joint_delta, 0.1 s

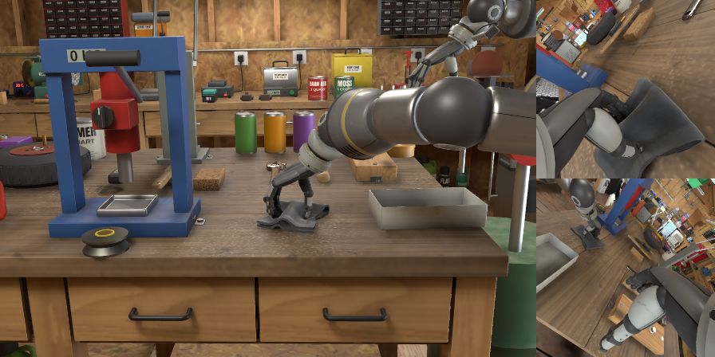R joints 89 136 -26 139 122 -59 21, 434 -347 225, 0 0 -100, 100 0 0, 81, tips 13 -10 103, 18 89 104, 3 90 105, -11 90 102, -24 88 86. L joints 135 3 -107 77 70 -56 65, 759 -134 17, 0 0 -100, -94 35 0, 44, tips 12 -9 105, 18 -66 105, 3 -66 105, -11 -66 102, -24 -67 92. Torso joints 116. Camera 755 914 368, 5 -96 -26, -100 -4 -2

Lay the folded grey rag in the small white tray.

R500500500499500500500500 L499500499499501500499473t502474494i500513498m500507499r500505500l500505500
